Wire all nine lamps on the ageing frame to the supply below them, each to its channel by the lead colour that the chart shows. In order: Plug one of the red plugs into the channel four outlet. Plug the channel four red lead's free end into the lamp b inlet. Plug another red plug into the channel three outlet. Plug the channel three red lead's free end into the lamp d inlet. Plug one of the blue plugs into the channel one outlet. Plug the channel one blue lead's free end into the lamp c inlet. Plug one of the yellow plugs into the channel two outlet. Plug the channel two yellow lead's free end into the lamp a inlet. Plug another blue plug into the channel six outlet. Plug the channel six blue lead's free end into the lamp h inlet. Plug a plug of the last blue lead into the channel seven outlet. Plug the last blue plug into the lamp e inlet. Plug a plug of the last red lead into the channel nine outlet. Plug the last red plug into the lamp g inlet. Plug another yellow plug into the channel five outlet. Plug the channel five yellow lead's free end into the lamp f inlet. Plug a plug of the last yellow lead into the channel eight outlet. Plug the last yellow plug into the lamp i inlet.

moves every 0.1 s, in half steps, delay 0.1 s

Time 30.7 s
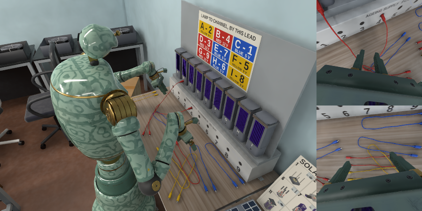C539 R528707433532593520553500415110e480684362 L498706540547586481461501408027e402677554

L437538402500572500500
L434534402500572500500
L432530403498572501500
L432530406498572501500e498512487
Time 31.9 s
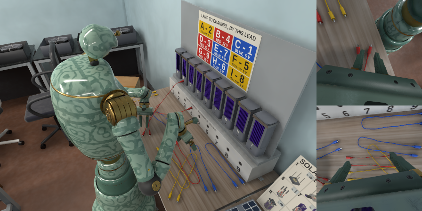C539 R528707433532593520553500415110e480684362 L462731487490587451402500520027e400687541

L496514495
hold
hold
hold
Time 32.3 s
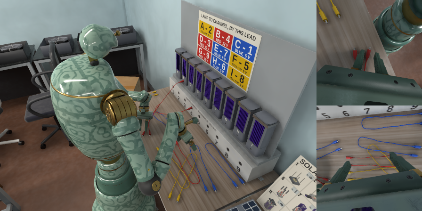C539 R528707433532593520553500415110e480684362 L461735485489587451402500522027e400688538

L501500502500500500496
L502504506500506500500
L503508508500510500500
L501514502
L499518498
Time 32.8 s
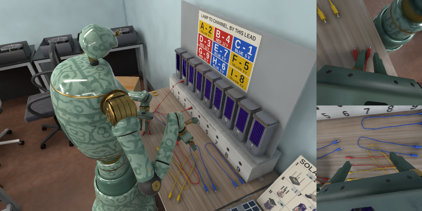C539 R528707433532593520553500415110e480684362 L461736486487586452403500526023e401688538

L496522495
L498520494
L499510498
L500498500
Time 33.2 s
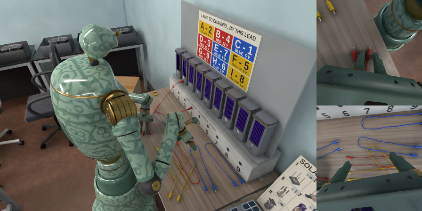C539 R528707433532593520553500415110e480684362 L461741485487587452403500526023e401689536

L500500500
L499506498
L499508498
L500508500
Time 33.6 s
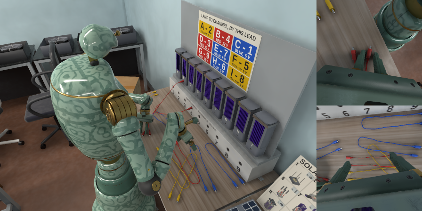C539 R528707433532593520553500415110e480684362 L461741485487587452403500526023e400689536

L500508500
L500510500500500500476
L500508500
hold
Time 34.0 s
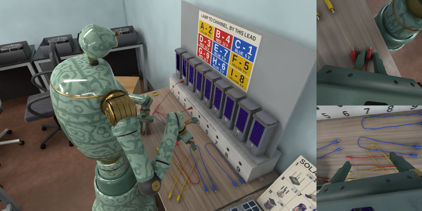C539 R527707433532593520553500415110e480684362 L460742485486586451403499526011e401689536

L502500499500500500500
hold
hold
L500500500499500498510
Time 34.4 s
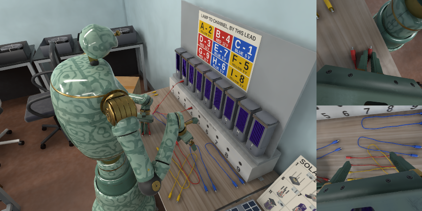C539 R528707433532593520553500415110e480684362 L461742485486586451404499526011e401689536

hold
L500494500500500500482
L500480500
L502460503500494500500
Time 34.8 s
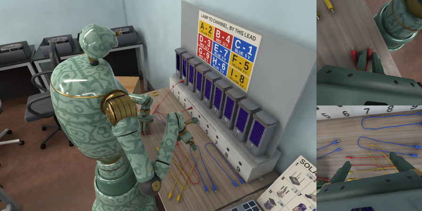C539 R528707433532593520553500415110e480684362 L461741485486586451404499526011e401689537

L510438510500484500500
L520422520500470500500
L533416533500452500500e490480534
L542418541498438501500
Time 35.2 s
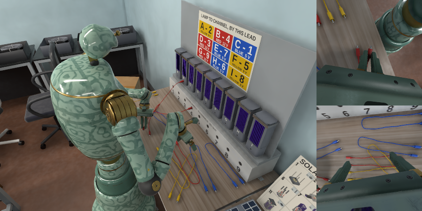C539 R528707433532593520553500415110e480684362 L463729488493586450401500514011e401686542

L548420546498430501500
L554428550498428501500
L560444555500428500500e498490514
L567464562500428500500
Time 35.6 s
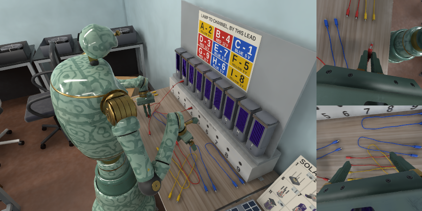C539 R528707433532593520553500415110e480684362 L475711499520586454409499459011e399681550

L572484569499428498500
L576494571500428497500
L577500573502428499500e525512480
L577502575500428500500e536514474
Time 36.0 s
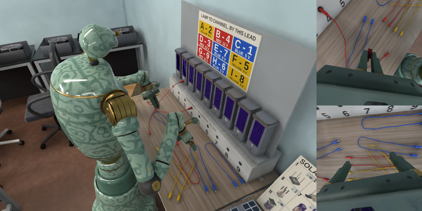C539 R528707433532593520553500415110e480684362 L490707514541586470442499418011e403682548

L576506574500428500500e541514471
L574514572503428500500
L572528569503428500500
L570538566502430499500
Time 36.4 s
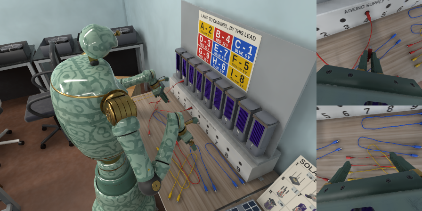C539 R528707433532593520553500415110e480684362 L506710530550587495492499400011e413684541

L569544561502436499500
L568546552503448500500
L561544540503468500500
L546538526503486498500
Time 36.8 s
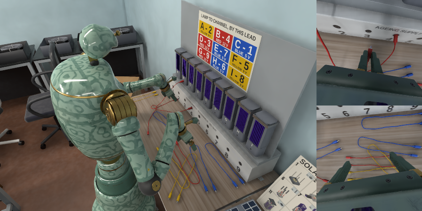C539 R528707433532593520553500415110e480684362 L520718541547587515532499405011e423684535

L527530513502496499500
L512520506
L504510502
hold
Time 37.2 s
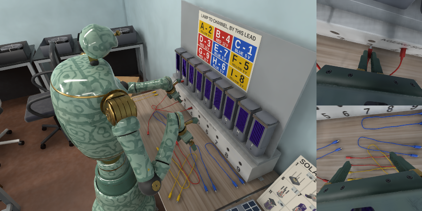C539 R528707433532593520553500415110e480684362 L527725545547586519538500407011e429682534

hold
hold
hold
L504498502
L510496503500498500500
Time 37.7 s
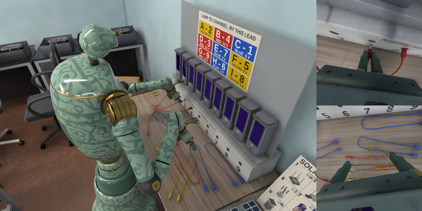C539 R528707433532593520553500415110e480684362 L527725545547586519538500407011e429682533

L512498503
L514498505
L512498506
L511498505
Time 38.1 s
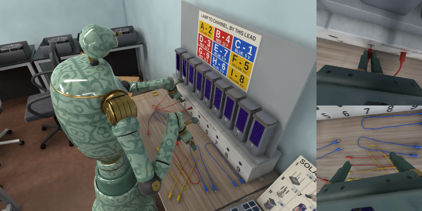C539 R528707433532593520553500415110e480684362 L529724546546586519539500408011e432680533

L514500505
L516500505
L519500506
L520500508
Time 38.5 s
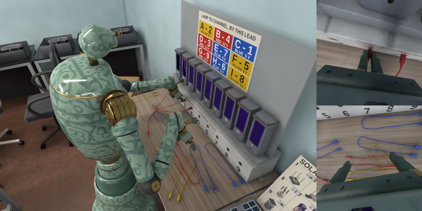C539 R527707433532593520553500415110e480684362 L531724547546587519539500408011e435678533

L516500505
hold
hold
hold
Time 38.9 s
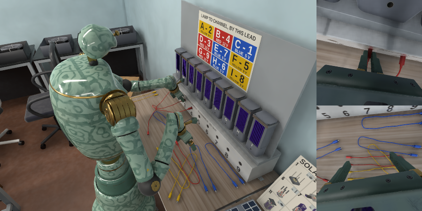C539 R527707433532593520553500415110e480684362 L532724547545587519539500408011e435678533

L504500502
L496500498
hold
L496498498
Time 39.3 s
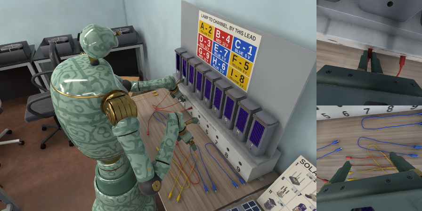C539 R528707433532593520553500415110e480684362 L532725547546586520539500408011e434679533

hold
hold
L496498498500500500517
hold
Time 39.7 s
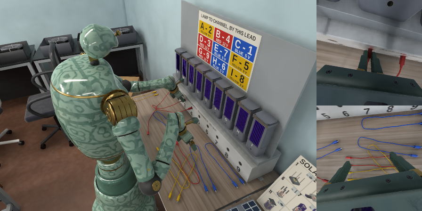C539 R528707433532593520553500415110e480684362 L532725547547586519539500408011e434679533

hold
hold
L499500498
L492494496
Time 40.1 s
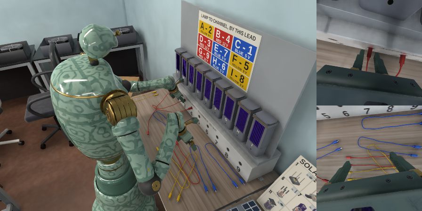C539 R528707433532593520553500415110e480684362 L531724547547586519539500408028e433679533

L479484491500502500500
L460472482500506500500
L442462471500514500500
L431454456500530500500e438518523
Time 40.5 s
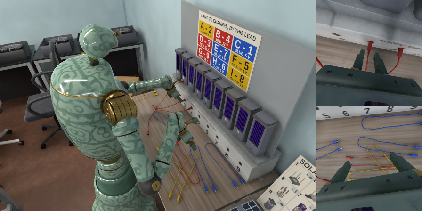C539 R528707433532593520553500415110e480684362 L523719543548586517534500406028e426683534

L427450444501548502500
L426454435500562503500
L427462430498570501500
L427474427500572500500
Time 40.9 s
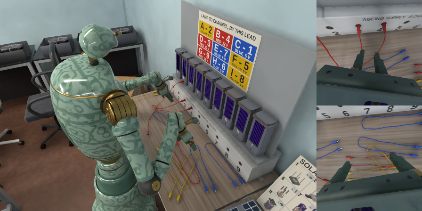C539 R528707433532593520553500415110e480684362 L509710531550586500499501400028e415684539

L425488423500574500500
L424496422500574503500
L423500420500574503500e467494519
L424506422498574501500e474496512
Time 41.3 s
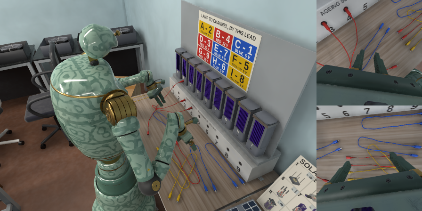C539 R528707433532593520553500415110e480684362 L494707515543587475448501415028e405683547

L426516425498574501500e480498507
L431534432498574501500e486504498
L437552437498572501500e492510489
L442568441498570501500e498514480
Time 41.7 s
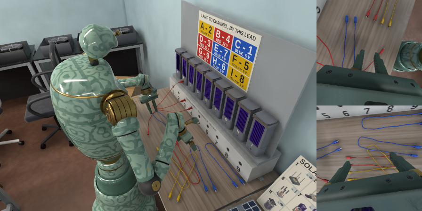C539 R528707433532593520553500415110e480684362 L477714498521587454408500460028e400683547

L449574446500566500500e503518473
L460574455500552500500e504520468
L473568463500536500500
L486550473500518500500
